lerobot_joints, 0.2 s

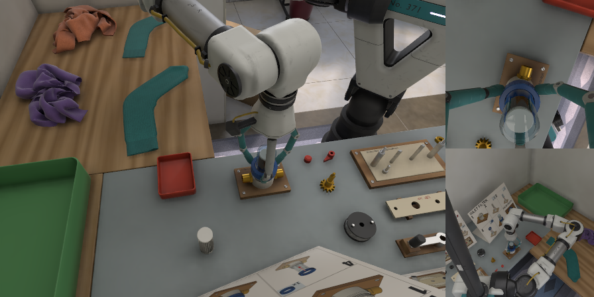R joints 109 47 -100 121 -83 85 41, 409 -115 65, 0 0 -100, -84 -54 0, 50, tips 0 -31 198, 27 16 199, -28 17 199. Torso joints 261. Camera 741 29 593, -48 -37 -80, -60 80 -1
{"j1.pos": 109.2, "j2.pos": 46.7, "j3.pos": -99.9, "j4.pos": 121.1, "j5.pos": -83.3, "j6.pos": 85.2, "j7.pos": 40.7, "grip.pos": 29, "thumb_x.pos": 0.0, "thumb_y.pos": -31.3, "thumb_z.pos": 198.2, "index_x.pos": 26.8, "index_y.pos": 15.5, "index_z.pos": 198.8, "middle_x.pos": -27.9, "middle_y.pos": 17.0, "middle_z.pos": 198.8, "t1.pos": 261.4}

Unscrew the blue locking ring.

{"j1.pos": 108.5, "j2.pos": 46.9, "j3.pos": -98.8, "j4.pos": 121.2, "j5.pos": -83.3, "j6.pos": 85.9, "j7.pos": 5.3, "grip.pos": 20, "thumb_x.pos": 0.0, "thumb_y.pos": 0.0, "thumb_z.pos": 188.2, "index_x.pos": -12.5, "index_y.pos": -6.8, "index_z.pos": 182.3, "middle_x.pos": 13.2, "middle_y.pos": -7.3, "middle_z.pos": 181.8, "t1.pos": 261.5}
